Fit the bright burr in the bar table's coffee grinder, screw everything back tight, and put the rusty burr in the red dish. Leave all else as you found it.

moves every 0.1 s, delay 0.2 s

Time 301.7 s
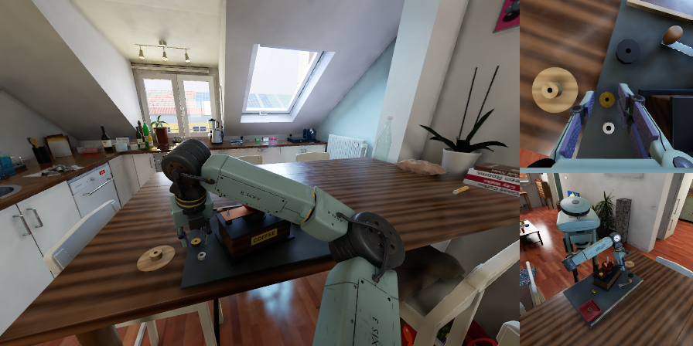C518 R455579347483594529586500551038e548557317 E513519

R500500500500500500475
hold
hold
hold
hold
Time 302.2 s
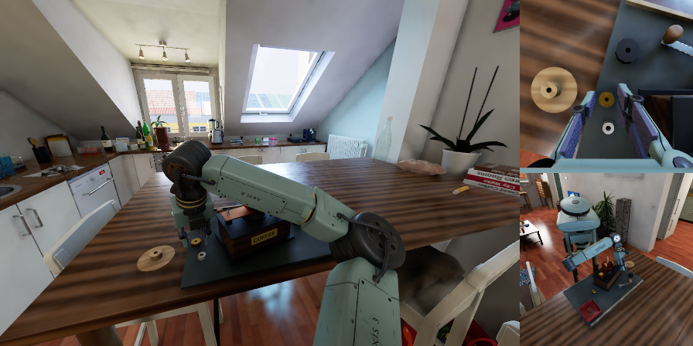C518 R456579347483594529586500551033e548557317 E513519

hold
hold
hold
hold
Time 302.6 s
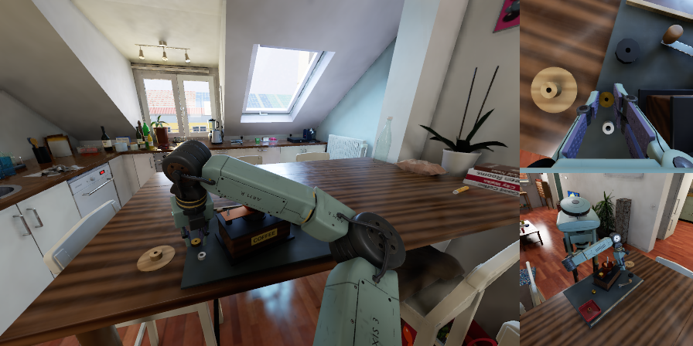C518 R456579347483594529586500551023e548557317 E513519

hold
hold
hold
R500493500
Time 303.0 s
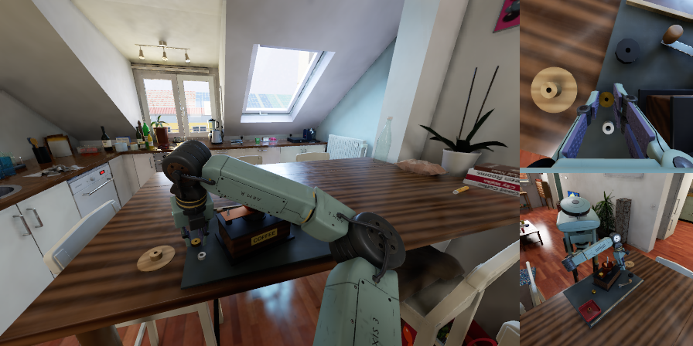C518 R456579347483594529586500551023e548557317 E513519

R499484500
R499469500
R500457500
R500450500e485476496
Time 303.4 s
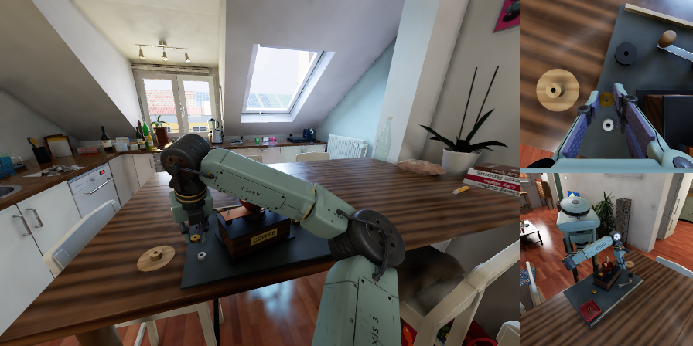C518 R455574348483594529586500551023e547555316 E513519

R500449500e484476495
R503457500e488480494
R509467500
R522479500500499500500
